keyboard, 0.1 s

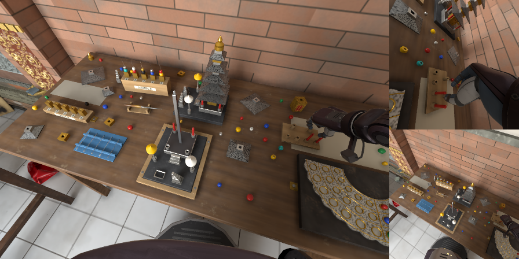R 366 439 294, 28 94 19, -55 0 83, 11, tips 13 22 105, 13 56 106, 5 36 62, -8 34 55, -18 33 50. Base. Head 7 56. Camera 1321, 0 83 56, 100 0 0

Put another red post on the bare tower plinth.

> d2 f8 w2
